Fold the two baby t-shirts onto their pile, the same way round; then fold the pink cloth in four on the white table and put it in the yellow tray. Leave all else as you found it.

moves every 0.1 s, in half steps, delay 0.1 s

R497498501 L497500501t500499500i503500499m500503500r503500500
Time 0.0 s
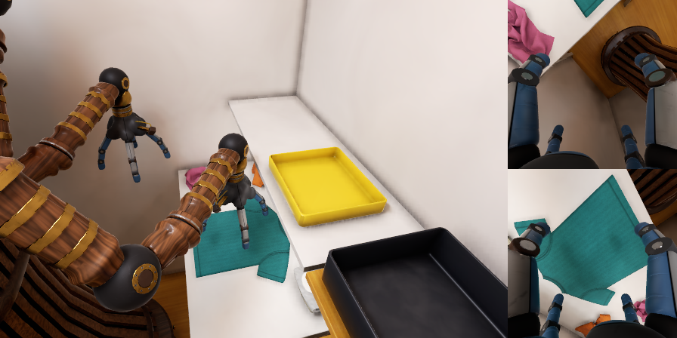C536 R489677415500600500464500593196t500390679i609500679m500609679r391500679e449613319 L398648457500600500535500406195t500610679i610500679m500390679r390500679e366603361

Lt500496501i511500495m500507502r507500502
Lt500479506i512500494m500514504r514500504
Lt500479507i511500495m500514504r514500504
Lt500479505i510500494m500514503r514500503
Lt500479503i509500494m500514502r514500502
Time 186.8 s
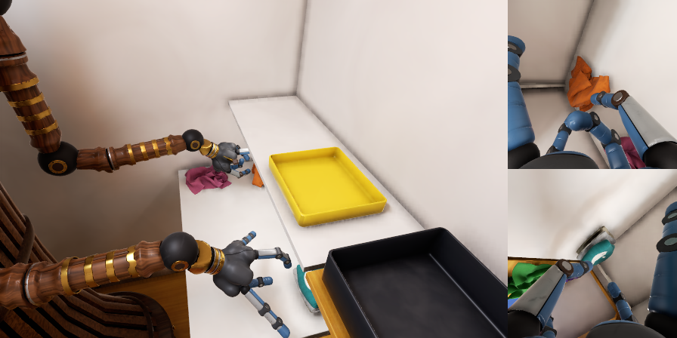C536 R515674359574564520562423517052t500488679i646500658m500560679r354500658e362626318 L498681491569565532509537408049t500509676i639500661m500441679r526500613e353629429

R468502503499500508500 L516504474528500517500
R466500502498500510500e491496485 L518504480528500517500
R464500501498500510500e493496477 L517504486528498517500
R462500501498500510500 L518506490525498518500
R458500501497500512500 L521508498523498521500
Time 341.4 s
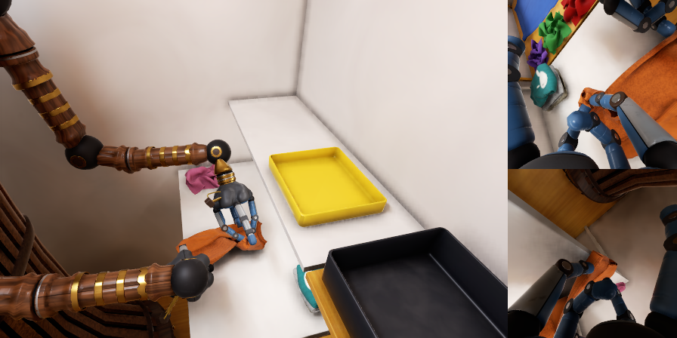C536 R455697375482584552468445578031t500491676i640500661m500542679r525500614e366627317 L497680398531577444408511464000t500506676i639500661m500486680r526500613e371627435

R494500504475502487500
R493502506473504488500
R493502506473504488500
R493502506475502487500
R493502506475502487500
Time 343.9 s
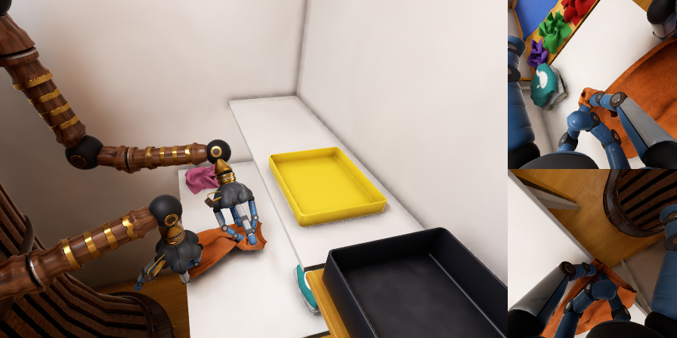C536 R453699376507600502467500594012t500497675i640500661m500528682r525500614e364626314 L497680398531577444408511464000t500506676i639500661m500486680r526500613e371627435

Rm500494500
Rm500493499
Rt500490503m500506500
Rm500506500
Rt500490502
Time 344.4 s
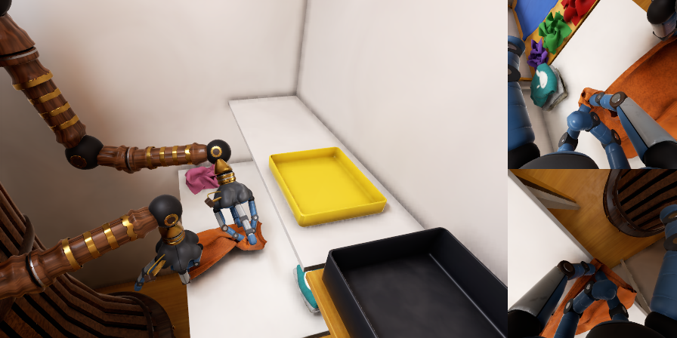C536 R453699376507600502467500594013t500491676i640500661m500524682r525500614e364626314 L497680398531577444408511464000t500506676i639500661m500486680r526500613e371627435

Rt500490502m500506500
Rt500490502m500506500
Rt500490502
Rt500490501m500502499
Rt500490500m500499498
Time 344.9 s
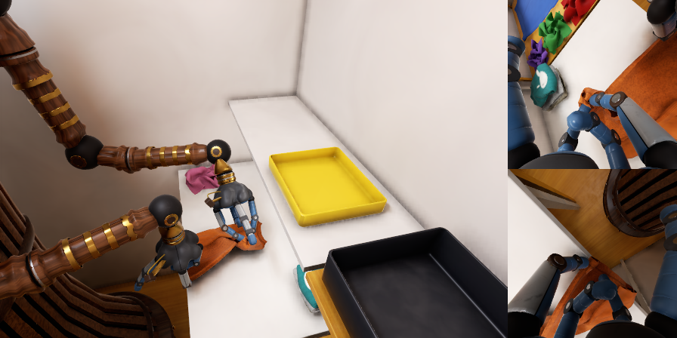C536 R453699376507600502467500594039t500474680i640500661m500532682r525500614e364626314 L497680398531577444408511464000t500506676i639500661m500486680r526500613e371627435

Rt500490501m500498498
Rt500495499m500498498
Rt500500498
Rt500501498
Rt500499500
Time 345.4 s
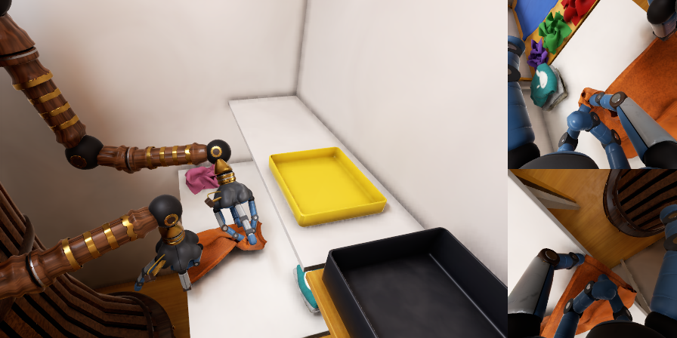C536 R453699376507600502467500594043t500467678i640500661m500530679r525500614e364626314 L497680398531577444408511464000t500506676i639500661m500486680r526500613e371627435

Rm500494501
Rm500494501
hold
Rm500494500
Rm500494500
Rm500494500
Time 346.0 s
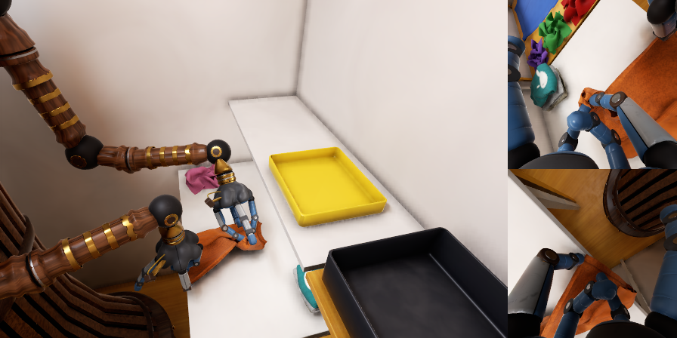C536 R453699376507600502467500594038t500465679i640500661m500522680r525500614e364626314 L497680398531577444408511464000t500506676i639500661m500486680r526500613e371627435

Rm500494499
Rm500494499
Rm500494499
hold
hold
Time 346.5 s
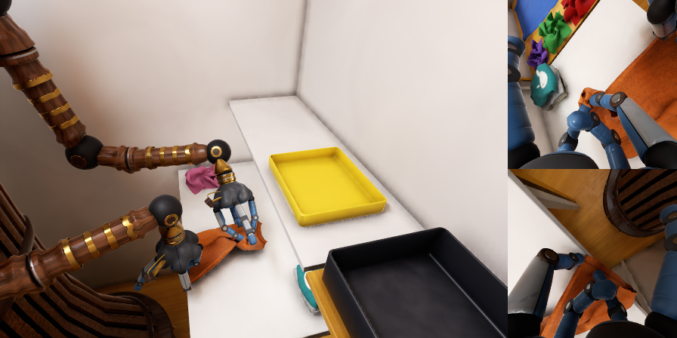C536 R453699376507600502467500594029t500465679i640500661m500514679r525500614e364626314 L497680398531577444408511464000t500506676i639500661m500486680r526500613e371627435

R498498504499500502500
R499496506501498503500
R502496510504498506500
R503494512507498508500
R507492514508496510500
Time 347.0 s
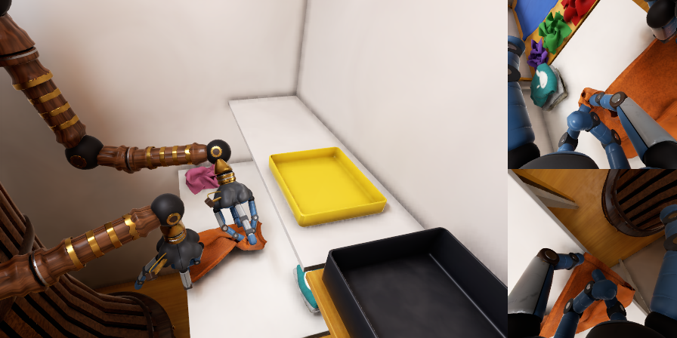C536 R454699378504600503466498594027t500465679i640500661m500512679r525500614e366627315 L497679398531577444408511464000t500506676i639500661m500486680r526500613e371627435

R509490515512496512500
R515494511517496512500
R520496505521496512500
R522498495520496509500
R521500488516496507500
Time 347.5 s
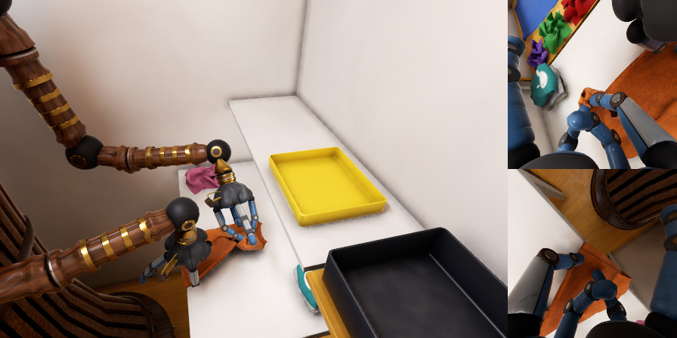C536 R458697382492598518464480591027t500465679i640500661m500512679r525500614e373628317 L497680398531577444408511464000t500506676i639500661m500486680r526500613e371627435

R518502484515496507500
R516500483514498504500
R513500486510500502500
R510502487507500503500
R507502490
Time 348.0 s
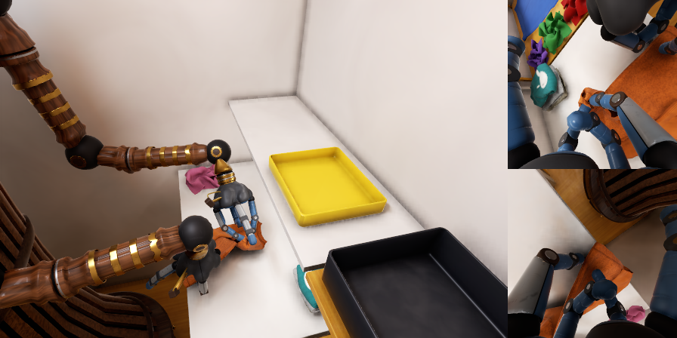C536 R462698378488595529463468587027t500465679i640500661m500512679r525500614e375628318 L497680398531577444408511464000t500506676i639500661m500486680r526500613e371627435

R503500493504498502500
R502500496
R499500497500500500500
hold
R497498501
Rt500508502m500493497
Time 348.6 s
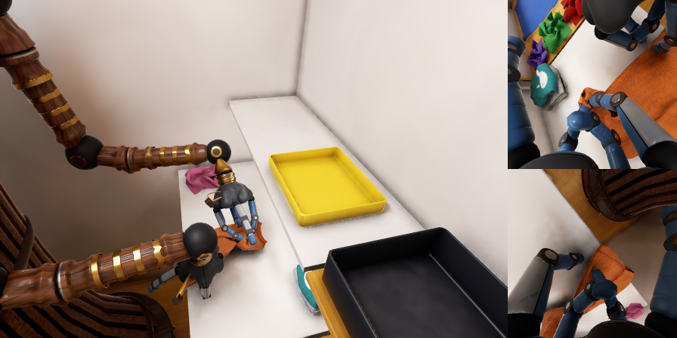C536 R463698377486594531463466586027t500465679i640500661m500512679r525500614e376628318 L497680398531577444408511464000t500506676i639500661m500486680r526500613e371627435

Rt500509501
Rt500509501
Rt500509500
Rt500508500
Rt500508500
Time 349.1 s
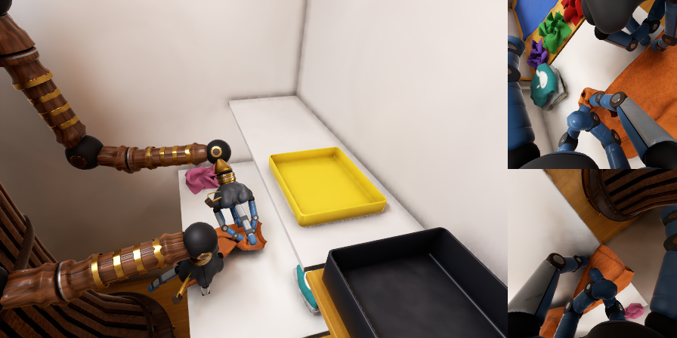C536 R463698377486594531463466586010t500476681i640500661m500505676r525500614e376628318 L497680398531577444408511464000t500506676i639500661m500486680r526500613e371627435

Rt500511498
Rt500514495
Rt500512495
hold
Rt500506496
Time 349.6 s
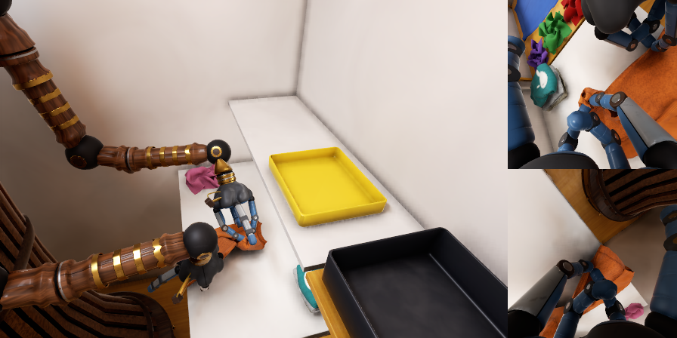C536 R463698377486594531463466586000t500492678i640500661m500509678r525500614e376628318 L497680398531577444408511464000t500506676i639500661m500486680r526500613e371627435

hold
hold
Rt500500499m500502500
Rt500494501m500506501
Rm500506501
Rt500497500m500506500
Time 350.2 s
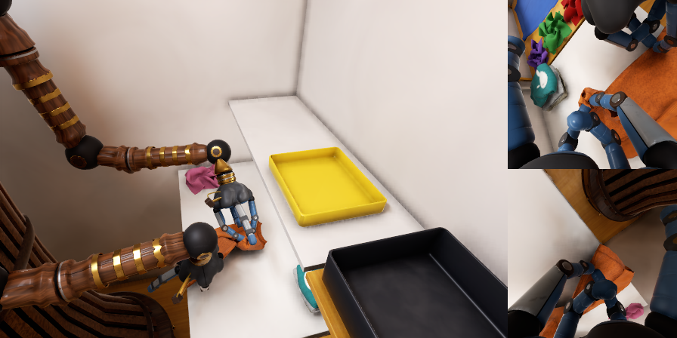C536 R463698377486594531463466586002t500490677i640500661m500512678r525500614e376628318 L497680398531577444408511464000t500506676i639500661m500486680r526500613e371627435

Rm500506501
Rm500506501
Rm500506500
Rm500506500
Rm500506500
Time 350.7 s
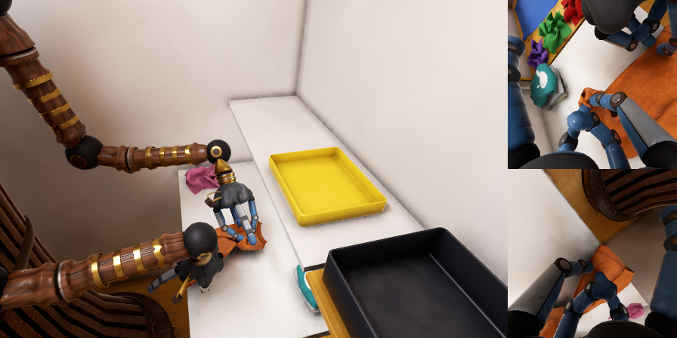C536 R463698377486594531463466586013t500489676i640500661m500522679r525500614e376628318 L497680398531577444408511464000t500506676i639500661m500486680r526500613e371627435

Rm500506500
Rm500506500
Rm500506500
Rt500499500m500506499
R498498499m500506499
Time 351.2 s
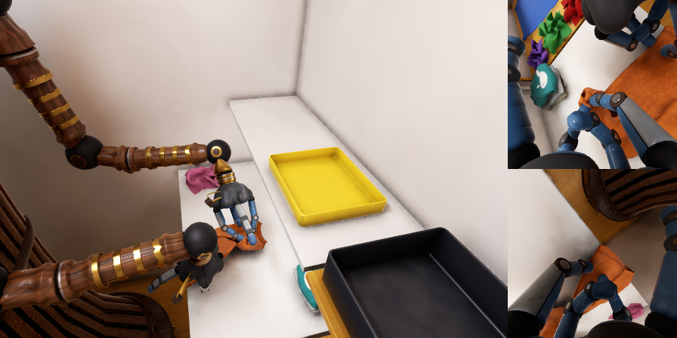C536 R463698377486594531463466586022t500489676i640500661m500530678r525500614e376628318 L497680398531577444408511464000t500506676i639500661m500486680r526500613e371627435

R500498496502500501500m500506499
R502498490505500502500m500506499
R504498486509500504500m500507500
R508498482513498506500m500508501
R515498481518498508500m500509501
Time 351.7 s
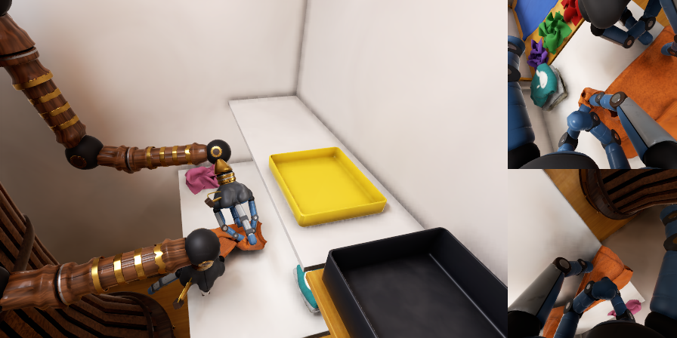C536 R465698374483591537463459584032t500488676i640500661m500540677r525500614e377628318 L497679398531577444408511464000t500506676i639500661m500486680r526500613e371627435

R518500484524498511500m500509501
R525502489526498511500m500509501
R528504497526498511500m500509501
R528504502524498511500
R524506504522498510500
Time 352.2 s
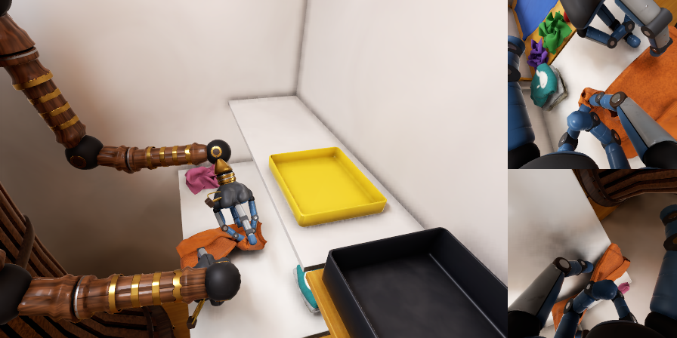C536 R470698373474580555467440573044t500488676i640500661m500552679r525500614e385629319 L497680398531577444408511464000t500506676i639500661m500486680r526500613e371627435

R513504515517498506500
R501502522511500505500
R494500528505500502500
R492498532504500500500
R489498530
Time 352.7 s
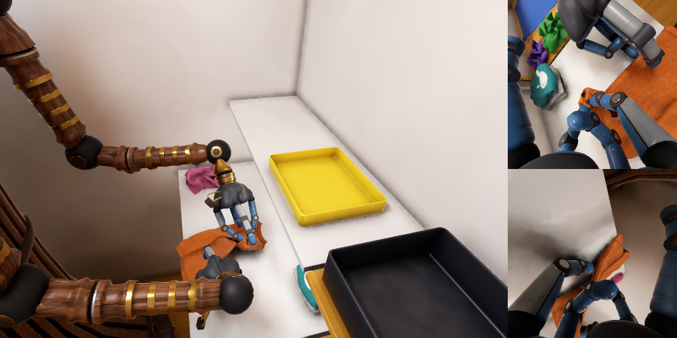C536 R472699379469571564470429564046t500488676i640500661m500554679r525500614e393629319 L497679398531577444408511464000t500506676i639500661m500486680r526500613e371627435

R488498527502502501500
R489498524504502502500
R491498520
R492498514
R493498510
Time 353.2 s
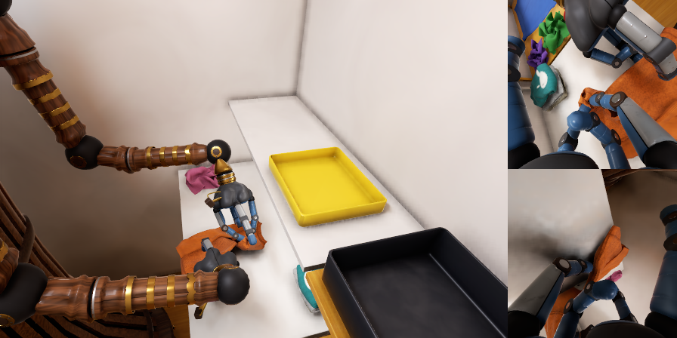C536 R470699385469569565471428563046t500488676i640500661m500554679r525500614e391629319 L497680398531577444408511464000t500506676i639500661m500486680r526500613e371627435

hold
hold
hold
hold
R494498499
R490498498
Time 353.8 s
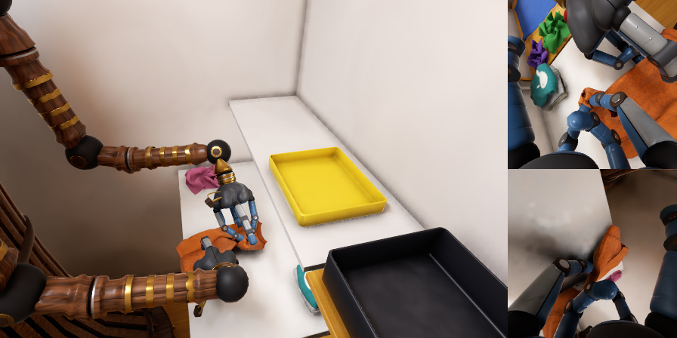C536 R470698386469569565471428563046t500488676i640500661m500554679r525500614e391629319 L497680398531577444408511464000t500506676i639500661m500486680r526500613e371627435

R486498496
R482498496
R478498495500502500500
R476498494
R475498493500502500500
